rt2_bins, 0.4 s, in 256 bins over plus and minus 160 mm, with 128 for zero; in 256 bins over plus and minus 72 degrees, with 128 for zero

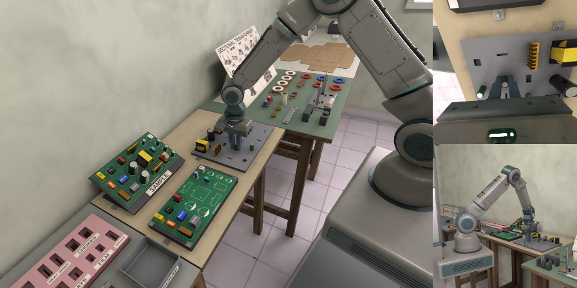R 553 91 828, 0 0 -100, 98 22 0, 15. Base. Camera 99 608 1398, 57 -53 -63, -73 -68 -9

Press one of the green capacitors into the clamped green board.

0 128 129 136 128 128 128 254 128 128 128
